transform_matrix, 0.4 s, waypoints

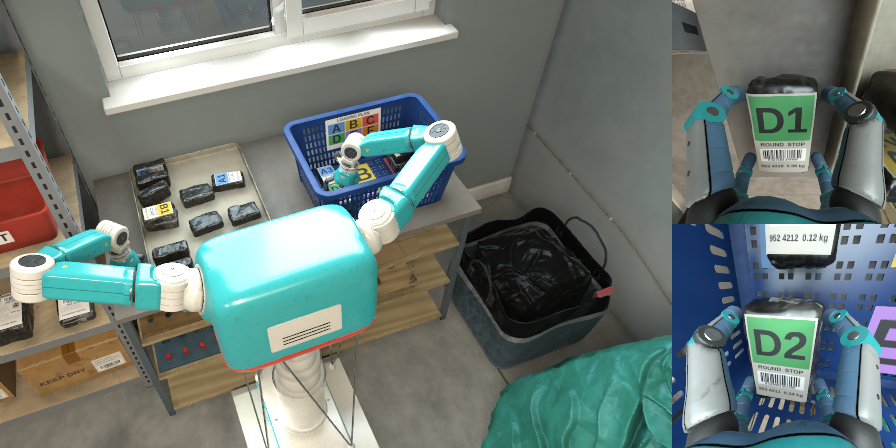R 401 -309 68, 1 19 -98, -71 -69 -14, 112, tips 0 -63 124, 60 0 124, 0 62 124, -58 0 124. L 353 402 24, 0 0 -100, 69 -72 0, 104, tips 0 58 123, 59 0 123, 0 -60 124, -58 0 123. Base. Camera -848 212 1447, 62 -25 -75, -37 -93 0
right matrix: 0.708 -0.706 0.014 0.401 -0.695 -0.693 0.190 -0.309 -0.124 -0.144 -0.982 0.068; gripper: 0.112; thumb: 0.000 -0.063 0.124; index: 0.060 0.000 0.124; middle: 0.000 0.062 0.124; ring: -0.058 0.000 0.124
left matrix: 0.724 0.690 0.003 0.353 0.690 -0.724 -0.001 0.402 0.001 0.003 -1.000 0.024; gripper: 0.104; thumb: 0.000 0.058 0.123; index: 0.059 0.000 0.123; middle: 0.000 -0.060 0.124; ring: -0.058 0.000 0.123
base: 0.000 0.000 0.000

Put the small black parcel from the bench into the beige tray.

right matrix: 0.708 -0.706 0.012 0.401 -0.695 -0.694 0.188 -0.308 -0.124 -0.142 -0.982 0.074; gripper: 0.122; thumb: 0.000 -0.068 0.124; index: 0.065 0.000 0.124; middle: 0.000 0.067 0.124; ring: -0.062 0.000 0.124
left matrix: 0.724 0.690 0.003 0.354 0.690 -0.724 -0.001 0.402 0.001 0.003 -1.000 0.026; gripper: 0.085; thumb: 0.000 0.054 0.125; index: 0.044 0.000 0.124; middle: 0.000 -0.046 0.124; ring: -0.041 0.000 0.123
